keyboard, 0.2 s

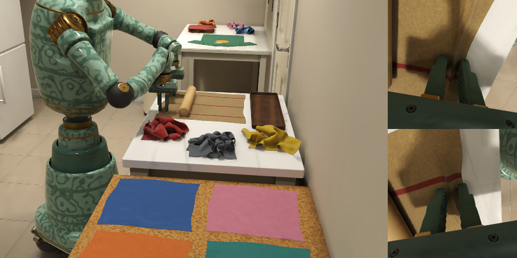R -114 618 1705, 0 100 1, -100 0 10, 16. L -91 618 1907, 0 100 0, -100 0 9, 16. Base. Camera 1461, 1 38 92, 100 -2 0

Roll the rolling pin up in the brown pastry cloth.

R> d2 w1 x4 L> d1 x4
